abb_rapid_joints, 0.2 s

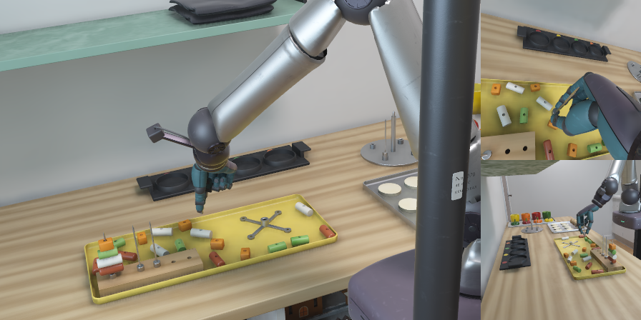R joints -44 27 2 104 -56 40 120, 487 310 935, 10 22 -97, 88 -47 -1, 3, tips 15 34 125, 16 58 126, 7 44 67, -10 42 60, -22 40 55. Torso joints 636. Base. Camera -553 525 1498, 87 -26 -41, -32 -94 -9
MoveAbsJ [-43.9,27.2,2.2,103.5,-56.2,39.7,120.2], vmax, fine, tool0;
g_MoveTo 2.5;
Set_thumb [15.4,33.5,124.7];
Set_index [15.9,58.4,125.6];
Set_middle [6.8,43.6,67.4];
Set_ring [-10.1,41.5,59.9];
Set_little [-21.9,40.1,54.8];
Set_torso [636.2];
Set_base [0.0,0.0,0.0];

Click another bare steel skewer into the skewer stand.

MoveAbsJ [-34.1,23.4,0.9,106.1,-54.7,32.6,107.6], vmax, fine, tool0;
g_MoveTo 0.0;
Set_thumb [16.1,38.7,123.5];
Set_index [16.1,53.4,124.7];
Set_middle [6.8,44.0,67.1];
Set_ring [-10.4,41.0,60.5];
Set_little [-21.6,40.1,55.0];
Set_base [-0.1,0.0,0.0];
